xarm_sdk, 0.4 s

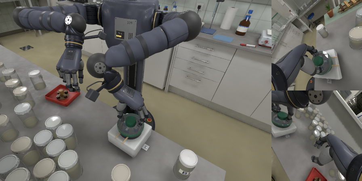R 530 -52 168, 0 0 -100, 99 17 0, 35, tips 15 21 124, 24 72 125, 6 72 125, -10 41 66, -21 39 59. L 589 181 110, 1 0 -100, 7 -100 0, 46, tips 15 -16 124, 24 -77 125, 7 -77 125, -10 -41 66, -21 -39 59. Base. Camera 931 272 535, -76 -18 -63, -27 96 5
right.set_servo_cartesian([530.5, -52.3, 168.0, -179.9, 0.1, 99.8])
right.set_gripper_position(314)
right.move_thumb(14.5, 21.5, 123.9)
right.move_index(23.5, 71.6, 124.9)
right.move_middle(6.5, 72.3, 124.9)
right.move_ring(-9.8, 40.6, 65.7)
right.move_little(-21.4, 38.7, 59.3)
left.set_servo_cartesian([588.7, 180.6, 110.2, 179.9, -0.3, 4.1])
left.set_gripper_position(408)
left.move_thumb(15.4, -16.2, 124.5)
left.move_index(23.7, -77.2, 125.3)
left.move_middle(6.7, -77.5, 125.3)
left.move_ring(-9.6, -40.5, 65.9)
left.move_little(-21.2, -39.0, 59.4)
base.move(0.0, 0.0, 0.0)

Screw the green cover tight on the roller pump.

right.set_servo_cartesian([530.5, -51.9, 168.1, -179.8, 0.0, 99.8])
right.set_gripper_position(313)
right.move_thumb(14.7, 20.8, 123.9)
right.move_index(23.5, 71.1, 124.9)
right.move_middle(6.5, 72.1, 124.9)
right.move_little(-21.2, 38.6, 59.2)
left.set_servo_cartesian([588.9, 180.2, 108.7, 179.9, -0.2, 25.8])
left.set_gripper_position(404)
left.move_thumb(15.3, -16.3, 124.5)
left.move_index(23.6, -77.2, 125.3)
left.move_middle(5.9, -78.0, 125.2)
left.move_ring(-9.7, -40.6, 65.6)
left.move_little(-21.4, -39.5, 59.1)
base.move(-0.1, 0.0, 0.0)
